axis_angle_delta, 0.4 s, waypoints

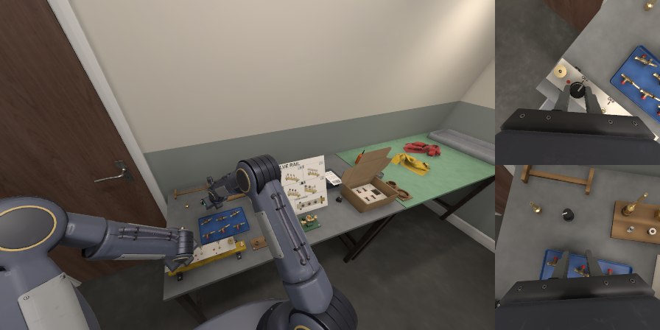R 627 -50 93, 42 12 -90, 26 -97 -1, 31. L 404 117 109, 31 20 -93, 55 -83 0, 27. Base. Head -20 39. Camera 54 -29 798, 73 -27 -63, -34 -94 0

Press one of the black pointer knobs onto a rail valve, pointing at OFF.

right position: 0.0 0.0 0.0
left position: 0.0 0.0 -0.6; gripper: 0.0
base: 0.0 0.0 0.0
head: 0.1 0.0
